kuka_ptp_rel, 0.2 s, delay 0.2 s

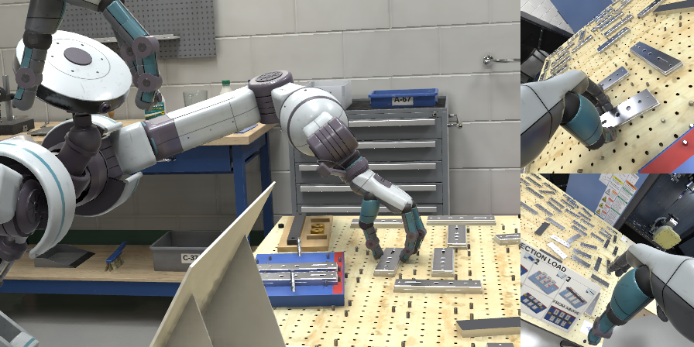R joints 32 116 32 52 112 -92 -22, 561 -810 444, 0 0 -100, 100 0 0, 119, tips 21 -14 152, 30 130 154, 6 130 155. L joints 144 34 -105 104 67 -68 73, 814 28 21, 0 0 -100, -100 7 0, 33, tips 22 -34 152, 34 -86 154, 9 -87 154. Torso joints 273. Camera 944 -1650 521, -22 96 -19, 97 22 -6

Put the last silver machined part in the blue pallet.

R: PTP_REL {A1 -0.22, A2 0.18, A3 0.08, A4 -0.25, A5 0.15, A6 0.01, A7 -0.09}
L: PTP_REL {A1 1.89, A2 0.76, A3 2.09, A4 -0.04, A5 3.81, A6 0.43, A7 -5.73}
L: GRIP(17.7)
SET_torso({t1 -1.1})
